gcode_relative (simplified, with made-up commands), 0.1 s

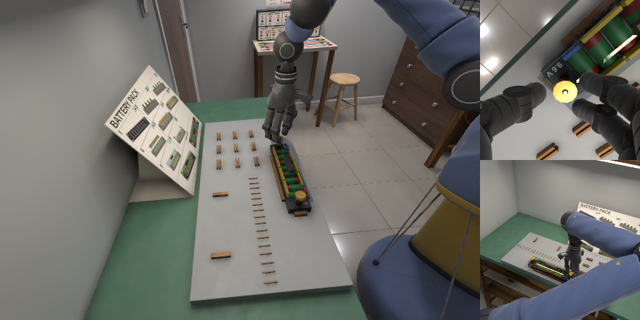R 486 -555 912, 0 -1 -100, 97 26 0, 29, tips 0 -26 176, 15 29 179, -15 24 178. Base. Camera 930 -91 1332, -40 -66 -64, -83 55 -5

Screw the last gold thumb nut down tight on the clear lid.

G91 G1 X0.8 Y-0.7 Z-0.1 A0.1 B0.0 C10.3 S26.4
